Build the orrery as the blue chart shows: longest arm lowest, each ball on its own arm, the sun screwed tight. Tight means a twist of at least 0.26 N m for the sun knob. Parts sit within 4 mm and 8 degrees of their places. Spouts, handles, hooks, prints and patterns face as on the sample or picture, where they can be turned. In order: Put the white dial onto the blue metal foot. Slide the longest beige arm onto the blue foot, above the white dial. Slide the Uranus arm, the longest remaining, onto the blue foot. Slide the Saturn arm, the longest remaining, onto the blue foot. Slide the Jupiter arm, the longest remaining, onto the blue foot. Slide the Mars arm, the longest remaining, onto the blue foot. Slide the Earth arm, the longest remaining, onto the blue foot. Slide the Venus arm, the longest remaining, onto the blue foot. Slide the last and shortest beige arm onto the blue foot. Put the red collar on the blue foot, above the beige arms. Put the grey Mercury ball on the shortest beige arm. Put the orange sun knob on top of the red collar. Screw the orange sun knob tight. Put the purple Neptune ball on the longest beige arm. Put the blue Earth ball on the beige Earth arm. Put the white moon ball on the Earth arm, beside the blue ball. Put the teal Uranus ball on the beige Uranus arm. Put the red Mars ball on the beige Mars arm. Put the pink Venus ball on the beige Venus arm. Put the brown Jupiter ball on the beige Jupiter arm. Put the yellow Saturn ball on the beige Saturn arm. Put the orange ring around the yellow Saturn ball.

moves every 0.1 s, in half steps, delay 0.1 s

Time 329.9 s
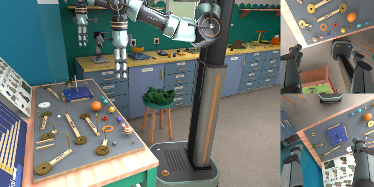C523 R422540533500600500510500400126t500425646i512574647m488574647e498494556 L483551433500600500490500599126t500575645i512426647m488426647e559516431

R503498502 L502498501
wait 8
R502500504t500501500i500499500m500499500 L501498503t500499500i500501500m500501500
R505506515500502500500t500509500i500491500m500491500 L491498499500502500500t500491500i500509500m500509500
R509518527501504498500t500512500i500488500m500488500 L478496494500506500500t500488500i500512500m500512500
R514530542502506497500t500511499i500489499m500489499 L461496488499510502500t500489500i500511500m500511500
R522542553502508497500t500508499i500490499m500490499 L447494484499512502500t500492500i500511500m500511500
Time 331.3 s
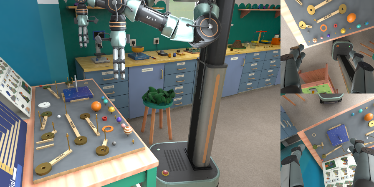C523 R423542536501600501509501400115t500433646i512565647m488565647e499495557 L480551432500600500492500600115t500567646i512434647m488434647e557516431

R530554565502508497500t500506500i500489500m500489500 L431490479498516503500t500494500i500511500m500511500
R541562574502510497500t500506500i500488500m500488500 L419484476498518503500t500494500i500511500m500511500
R550566575505510496500t500506500i500488500m500488500 L413480477498522503500t500494500i500511500m500511500
R558564570505510496500t500507500i500488500m500488500 L415478481498524503500t500493500i500511496m500511496
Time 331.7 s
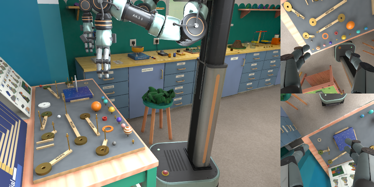C523 R430554550504600502502502400089t500444646i512550647m488550647e507506565 L464550427499600500504500600090t500557646i512449647m488449647e539513435

R567564567504508498500t500508500i500495500m500495500 L423478488499524502500t500492500i500506498m500506498
R571560560501506498500t500509500i500495500m500495500 L438480495498522499500t500492500i500505496m500505496
R582560557501506498500t500509500i500496500m500496500 L453482500498520499500t500491496i500502497
R586554550501506498500t500509500i500496500m500496500 L467486504499516497500t500497498i500502499m500502499
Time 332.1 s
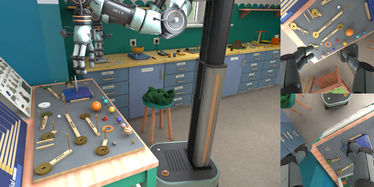C523 R441566561505600504497504400073t500452646i512542647m488542647e517514571 L450546424499600500519500598074t500549646i512458644m488458644e527508438

R592550545t500505500i500493500m500493500 L485492505501510498500t500490500i500510498m500510498
R595544540503504499500t500502500i500499500m500499500 Lt500497499i500501500m500501500
R600538535t500508499i500494499m500494499 Lt500489499i500506499m500506499
R605534531500502500500t500502500i500502500m500502500 Lt500502497i500495500m500495500
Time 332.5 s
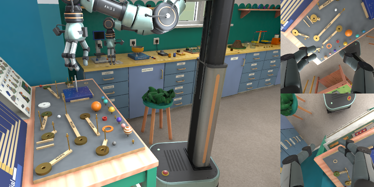C523 R459577571506600505494505400060t500459646i512536647m488536647e535522577 L446545425500600500527500596058t500540644i512465642m488465642e522506440

R607528528499502502500i500502500m500502500 Lt500499500i500500499m500500499
R606520525499502502500 L502498501t500505498i500495500m500495500
R609514525499500502500 Lt500503498
R612508524498500503500t500499500
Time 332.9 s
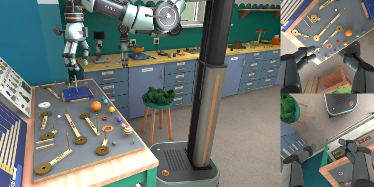C523 R480583576505600504492505400058t500462646i512537646m488537646e557525581 L446545424500600500526500596059t500539643i512463641m488463642e522506440

R610500523498500503500
R609494522
R610490523499498502500
R608486523500496504500
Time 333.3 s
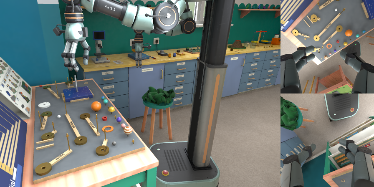C523 R505583582503600503492503400059t500461646i512538646m488538646e586518588 L446545424500600500526500596064t500541641i512460642m488460642e522505440

R594486522500494504500
R579486520501494503500
R557490518
R543492514502496501500
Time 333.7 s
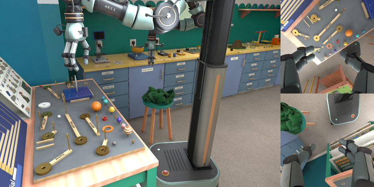C523 R523580586500600503496503400059t500461646i512538646m488538646e602508594 L446545424500600500526500596064t500541641i512460642m488460642e521505440

R524496507
hold
hold
hold
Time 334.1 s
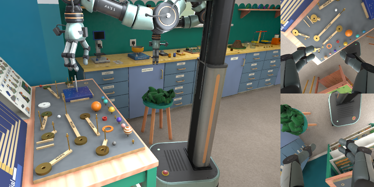C523 R527580587499600504497504400059t500461646i512538646m488538646e605506595 L446545424500600500526500596064t500541641i512460642m488460642e521505440

hold
hold
R503498502 L505496503
hold
hold
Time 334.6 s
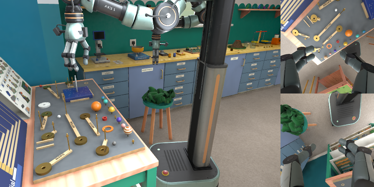C523 R527580587500600504497504400059t500461646i512538646m488538646e605506595 L446545425500600500526500596064t500541641i512460642m488460642e522505440

hold
R502500501
R502508501e499508506 L503506499e500508500
R502522501e499522506 L503520499e500522500
R502538501e500538504 L502536501e500538500
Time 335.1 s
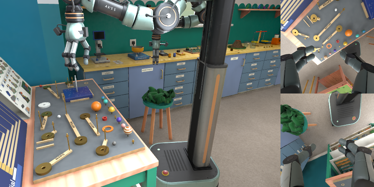C523 R527580587500600504497504400059t500461646i512538646m488538646e605506596 L446545425500600500526500596064t500541641i512460642m488460642e522506440

R502548501e499546502 L502548501e501546503
R502556501e497548501 L502556501e501550503
R502550501e499546502 L502550501e502546501
R503546499e500544500 L502544501e500546500
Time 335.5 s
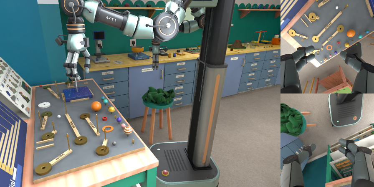C523 R527590587500600504497504400059t500461646i512538646m488538646e605515596 L446555424500600500526500596064t500541641i512460642m488460642e522515440

R503542499e500544500 L502540501e500544500
R502542501e499544502 L502540501e500544500
R502542501e499546502 L502540501e500544500
R500540500e499544502 L502538501e500544500
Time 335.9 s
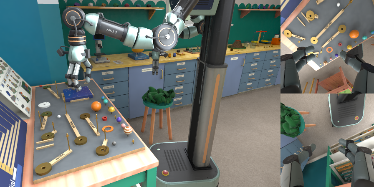C523 R528601587500600504497504400059t500461646i512538646m488538646e605526596 L446566424500600500526500596064t500541641i512460642m488460642e522526440

R502534501e501544503 L502532501e498542499
R502518501e502530504 L502518501e498530499
hold
hold
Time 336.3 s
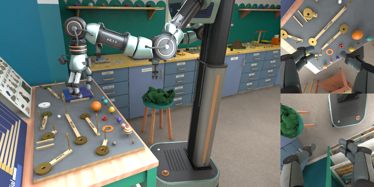C523 R527606587500600504497504400059t500461646i512538646m488538646e605532596 L446571425500600500526500596064t500541641i512460642m488460642e522532440

hold
hold
hold
B504500495
B516499482
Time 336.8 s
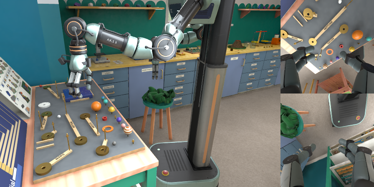C523 R527606588500600504497504400059t500461646i512538646m488538646e605532596 L446571425500600500526500596064t500541641i512460642m488460642e521532440

R500500500 B532498464
B546496448
B556495437
B560494432
